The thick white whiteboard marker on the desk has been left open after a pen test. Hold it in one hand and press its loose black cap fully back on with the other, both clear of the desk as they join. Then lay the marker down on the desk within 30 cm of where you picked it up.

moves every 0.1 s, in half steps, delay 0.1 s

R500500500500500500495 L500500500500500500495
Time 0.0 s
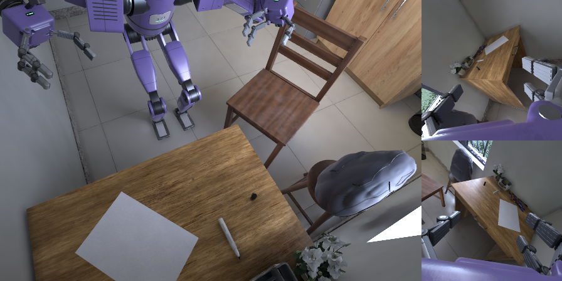C561 R416613361568553450455477414128e323593458 L553633423460535415421534551128e564673531

R495510504e496518502 L501504491502498501500
R488524509496498502481e492540509 L500508477502496504484
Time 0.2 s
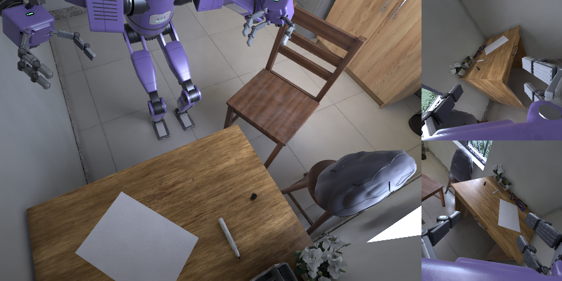C561 R416614361568553450455477414128e323593458 L553633423460535415421534551128e564673531

R477546517494496503500e493554528 L498518455505492507500
R465568524492496507478e497562549 L497526434507488511473
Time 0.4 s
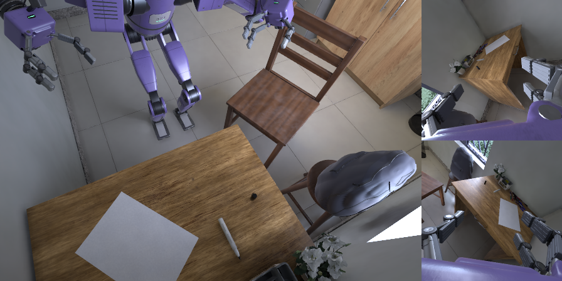C561 R414617363568553449456475414110e322598459 L553634420461536415420532550121e565672531

R458582529491496508500e501570563 L498532420509486512500
R456590532491494508478e506570573 L498536411510484515486
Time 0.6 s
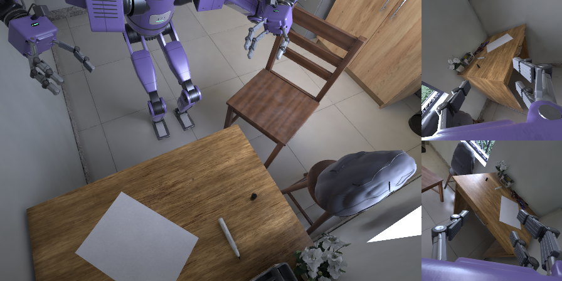C561 R410625366568553449458471414096e322605465 L553638411464537415416527547099e568671528

R460578530492494507500e513556565 L498532420509484512500
R471558522494494506500e515486555 L499524442507488508500
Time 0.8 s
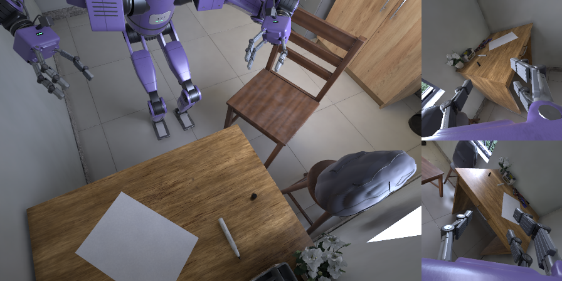C561 R405635369568552448460466415081e323613472 L552642402466538414412520543087e571669524

R477544517496496507500e517416538 L500518456503490506500
R478542515496500507500e516428532 L501516459503492506500
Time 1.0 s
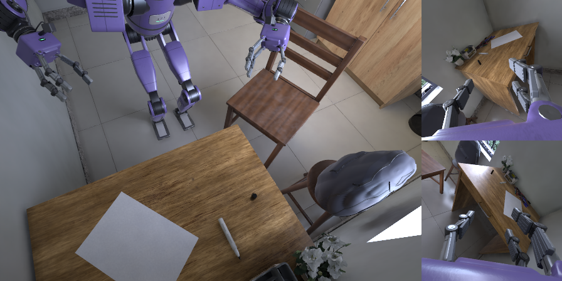C561 R402641371568552448463464415080e325614479 L552644396469540414410517540086e574667520

R478546515494498506485e511484529 L499518453505492507487
R469566521492496507500e512538539 L499526435507488511500
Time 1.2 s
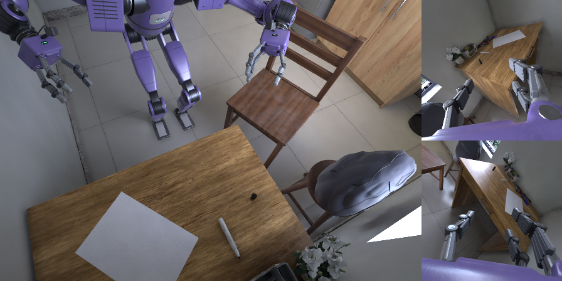C561 R400645373566553447464461415078e326605482 L552646391470540413409514538084e576667516

R466588522489494507476e514570543 L498534416510484515482e519506423
R486598517484492504500e513586530 L498536407510482515500e514512409
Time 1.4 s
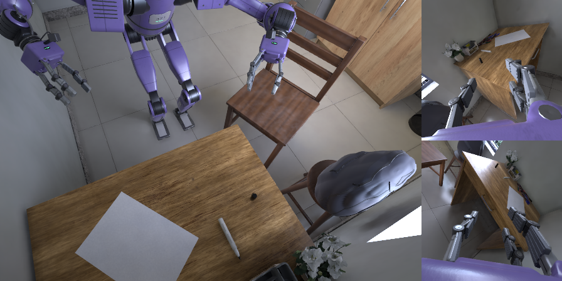C561 R397651375566553447466458416065e328609486 L552648386472541413407510535073e578666511

R512596503482492503485e507586508 L498536404510482515486e504516405
R549574482481492501500e492570470 L497536406512482516500e497520401
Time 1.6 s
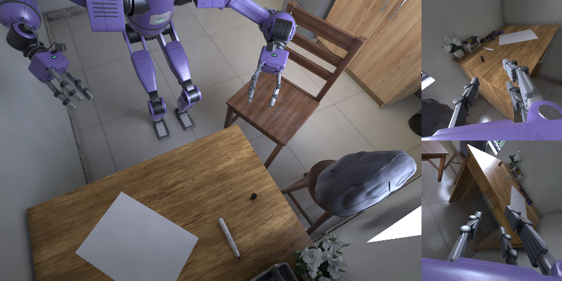C561 R396664377568549445469451419046e329620490 L551653373476543413404502528059e579668501

R578546464480494498500 L497536406512480516492
R592522454482494494500 L496534403510478515500
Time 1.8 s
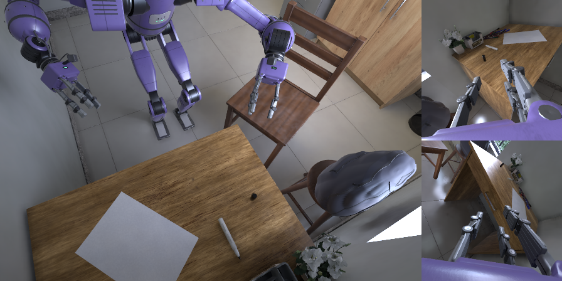C561 R403672374569544443471445422042e329629488 L551657363479546414402495521050e579670490

R593506452486496492500 L495530405510480515497
R578500457490498494500e467466370 L495524421509482512500
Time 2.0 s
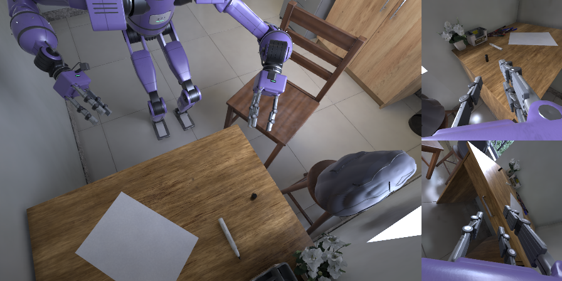C561 R413674368572539442471440425042e326633478 L550660352483548414402489513044e577672479

R566496469492496493500e487504407 L496518435506484510500e488506456
R562494473492496493500e510580450 L496516442506486510500e473510438
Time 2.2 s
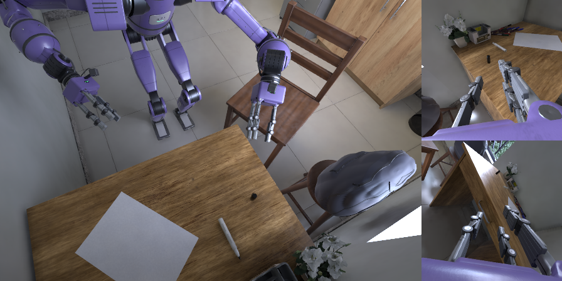C561 R421674364573535441471438427042e322630464 L549663344486550415402484507043e574674470

R570494462491498492500e534642462 L494518430507482511500
R585498450491498492500e553666448 L492524410510478515500
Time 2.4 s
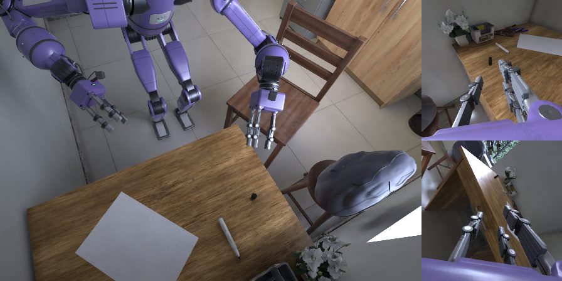C561 R428673361575531441470436429042e323638458 L549665337489552415402480501043e572674464

R595498444490498494500e576668436 L494524402510476515500
R595496444491500495500e592652429 L492522405510476515500
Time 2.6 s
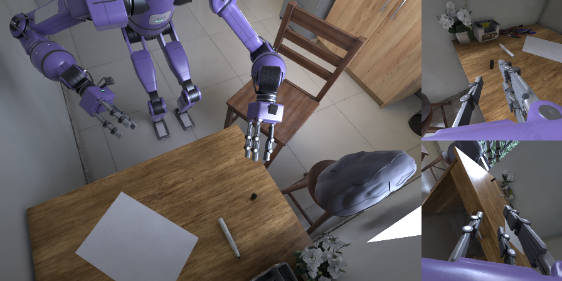C561 R438673355576526441469435431042e328656452 L548667327493555416404475492043e567675454

R592496445e599628421 L491518419509480512500
R590500441499504502500e603602414 L494516434506482510500
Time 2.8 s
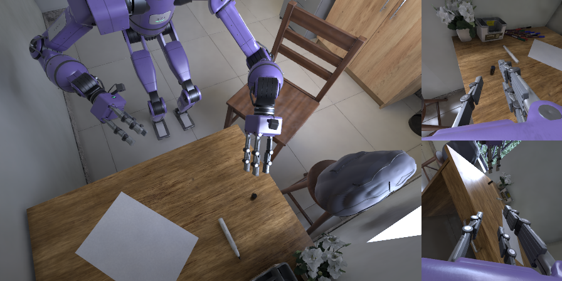C561 R448673349576523440467433433042e338673445 L547670317497557418406470483043e561674443

R587500437501506505500e606582409 L498512455503486506500
R585500436505508507500e608564405 L499506474502492504500
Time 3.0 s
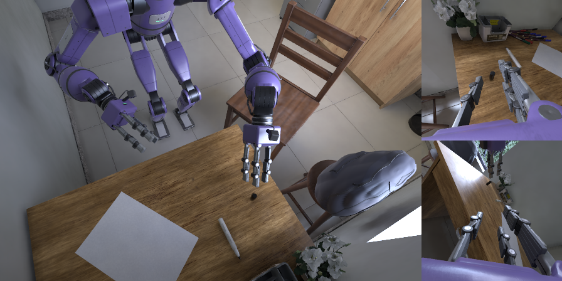C561 R458673342575523439467433434042e349685435 L546671310500559419408468476043e557673436

R583502432508510509500 L499504486
R582502430512512511500 L500500493501498503500
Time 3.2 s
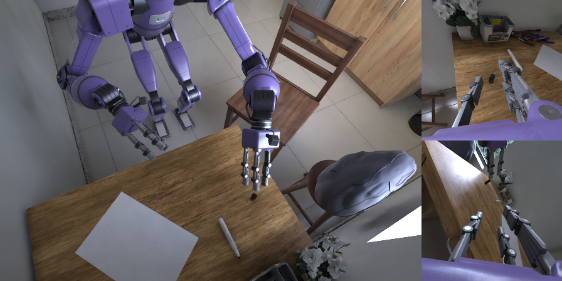C561 R467673335573527437467433433042e361693425 L546672308501560420409467474043e555672433

R579504428517514514500 L499502497
R577504427520516518500e611490388
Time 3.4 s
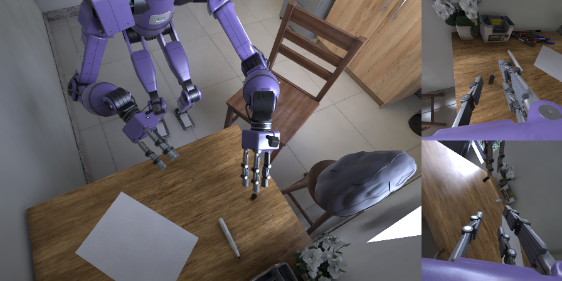C561 R477673327569533435466435432042e374696413 L546672308501560420410466473043e555672432

R576504424520518518500e606472388
R575504423521518519500e609462399
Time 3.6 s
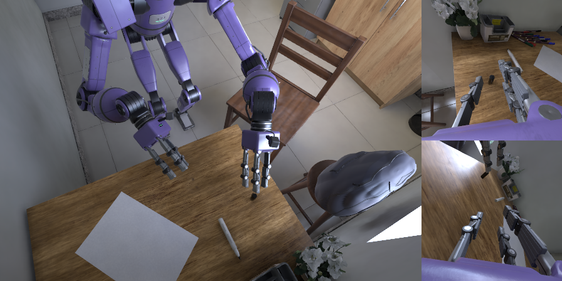C561 R485673318562542434466438429042e386696401 L546672307501560420410466473043e554672432

R574506425521518519500e616456412
R575504426521516519500e609442415
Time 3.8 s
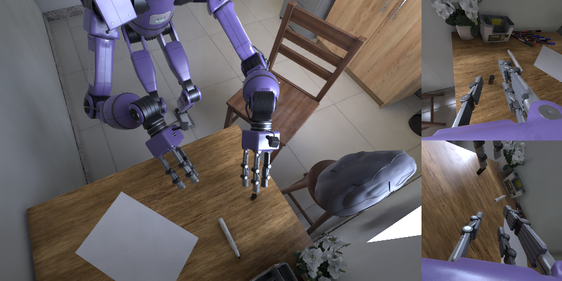C561 R494674310555551434466441427042e398692390 L546672307501560420410466473043e554672432

R575506426521516519500e589418410
R573504426520518518500e574396409
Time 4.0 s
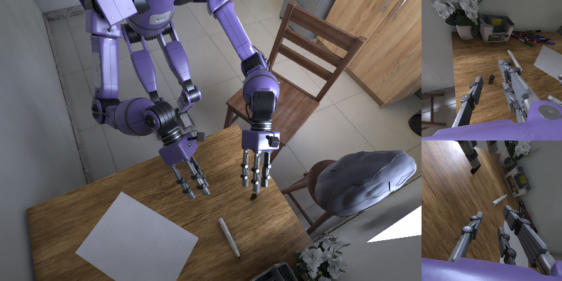C561 R502674302547560435465445424042e410686380 L546672308501560420410466473043e554672432

R560504436519516515500e565396424
R550504446516512512500e557408445
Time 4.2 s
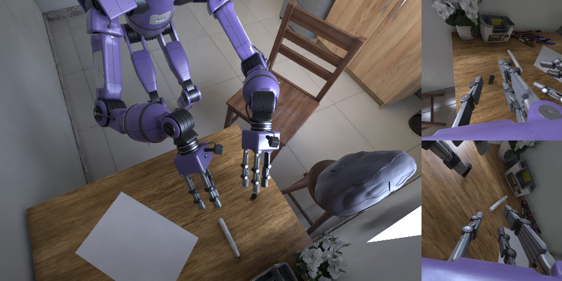C561 R511674294538567436464448423042e419674370 L546672308501560420410466473043e554672432

R534504462511508509500e542432464
R517504475509506505500e525456480
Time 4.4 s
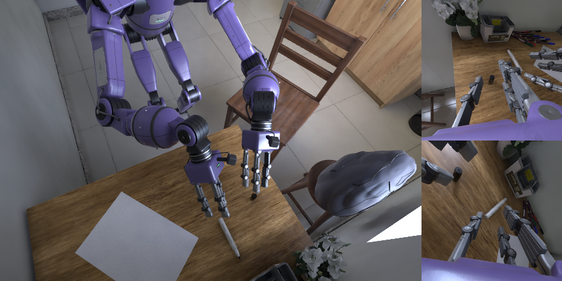C561 R516674289533572439463450422042e425664364 L546672307501560420410466473043e554672432

R505504487e509476489
R502502492502502501500e498484492
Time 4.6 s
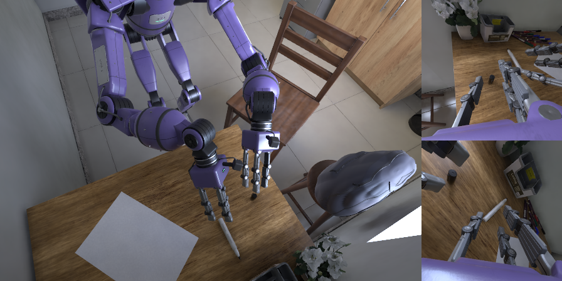C561 R517675287530574440462452421042e429659361 L546672307501560420410466473043e554672432

R501504498e495488493
Re492488493
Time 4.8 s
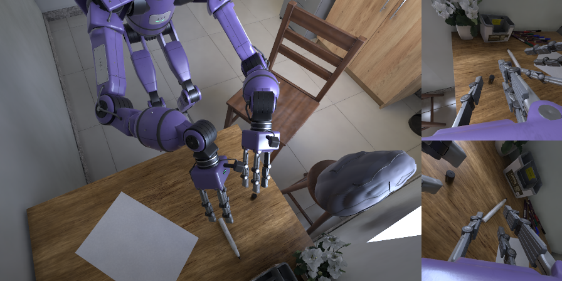C561 R518675286530574440462452421042e429657360 L546672308501560420410466473043e554672432

hold
hold
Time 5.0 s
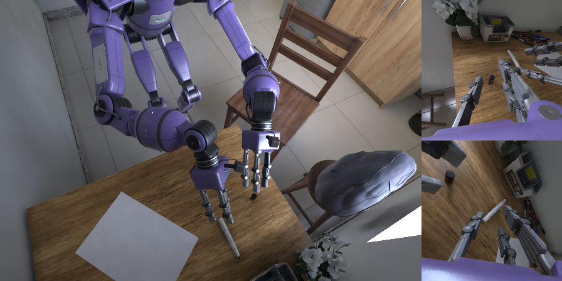C561 R518675286529574440462452421042e428656360 L546672308501560420410466473043e554672432

hold
hold
R504508493500500500494e501494498
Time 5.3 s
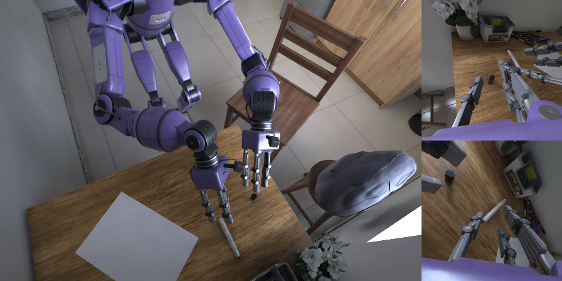C561 R518675286530574440462452421042e428655360 L546672308501560420410466473043e554672432

R508516486500498500486e502490497
R512526479
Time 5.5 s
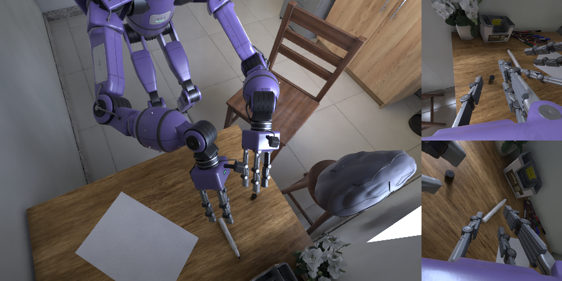C561 R518676286530574440462452421042e428655359 L546672308501560420410466473043e554672432

R510534478
R509532484
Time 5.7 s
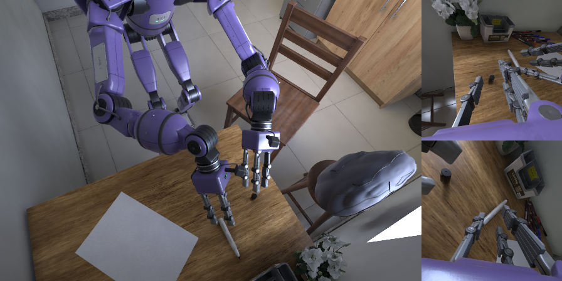C561 R519678283530574440462452421028e429654359 L546672308501560420410466473043e554672432

R504528493
R501522498
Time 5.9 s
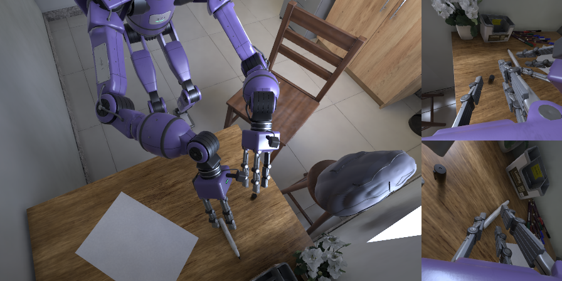C561 R520682281530575441462452421028e431655360 L546672307501560420410466473043e554672432

R500518500
R500510500
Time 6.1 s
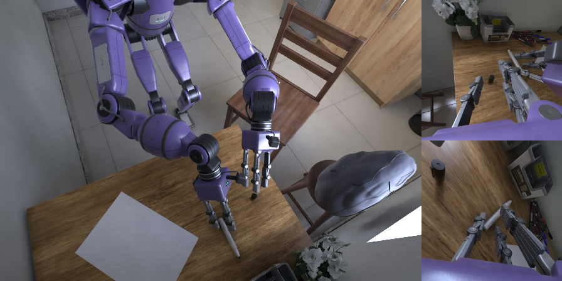C561 R520685281530574440462452421028e431656360 L546672308501560420410466473043e554672432

hold
hold
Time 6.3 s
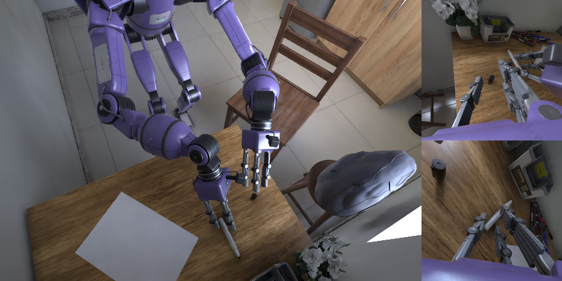C561 R520685281530574440462452421028e431656360 L546672308501560420410466473043e554672432

R498508499500500500483
hold
